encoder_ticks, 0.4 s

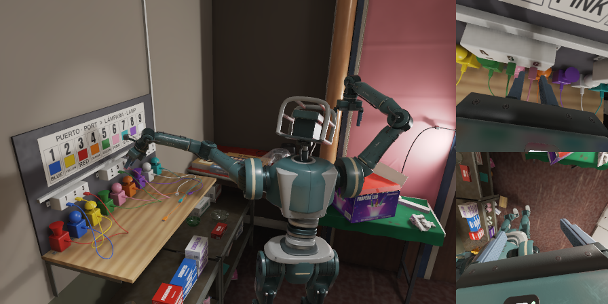R joints 2 143 34 89 -31 112 -152, 303 -285 415, 0 0 -100, 0 -100 0, 110. L joints 99 33 69 68 -72 -76 -32, 296 817 209, 20 57 -80, 94 -35 -1, 30. Torso joints 495. Base. Camera -1178 366 827, 94 -3 -35, -4 -100 0
2070,3680,2432,3062,1697,3319,321,110,3172,2426,2834,2818,1234,1187,1683,30,495,0,0,2048

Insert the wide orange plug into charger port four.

2070,3679,2432,3062,1696,3319,321,110,3145,2344,2812,2962,1167,1170,1771,30,495,0,0,2048
